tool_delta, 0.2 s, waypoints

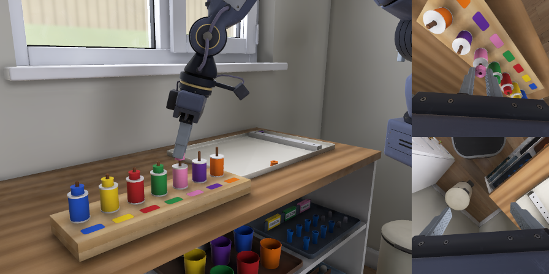R 602 -2 954, 0 100 0, -100 0 -8, 110. L -52 179 643, -25 97 2, -8 0 -100, 19. Base. Camera 289, 0 23 97, 100 0 0

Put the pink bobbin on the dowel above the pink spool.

R500500500500500500500 L504500514500500500496 B500500500
